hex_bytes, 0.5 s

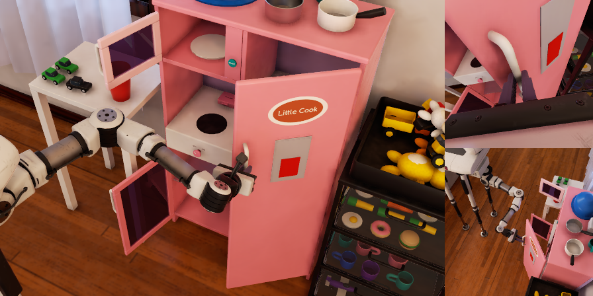R 86 1044 983, 38 42 83, 91 0 -42, 12. Camera 1833, 1 70 71, 100 -2 0

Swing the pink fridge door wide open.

6B9C3653786281F7BAFFF
